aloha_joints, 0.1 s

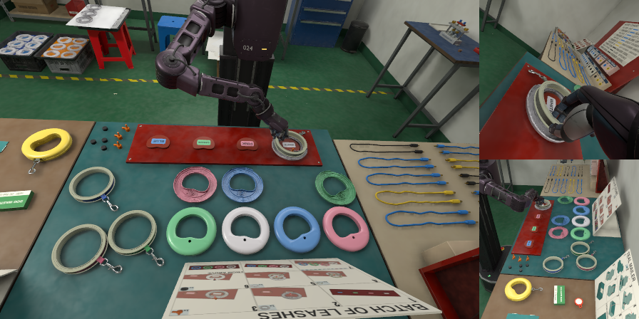R joints 75 28 -103 116 44 -39 35, 390 87 49, 4 12 -99, 34 93 12, 6, tips 12 30 104, 19 49 105, 5 49 105, -8 36 47, -18 35 43. Torso joints 645. Base. Camera 992 -151 648, -63 11 -77, 6 99 10
[1.304, 0.488, -1.792, 2.033, 0.774, -0.689, 0.619, 0.08, 0.012, 0.030, 0.104, 0.019, 0.049, 0.105, 0.005, 0.049, 0.105, -0.008, 0.036, 0.047, -0.018, 0.035, 0.043, 0.645, 0.000, 0.000, 0.000]

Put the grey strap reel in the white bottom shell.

[1.298, 0.493, -1.791, 2.033, 0.768, -0.683, 0.619, 0.00, 0.013, 0.040, 0.101, 0.018, 0.044, 0.103, 0.005, 0.044, 0.103, -0.009, 0.035, 0.047, -0.018, 0.035, 0.042, 0.645, 0.000, 0.000, 0.000]
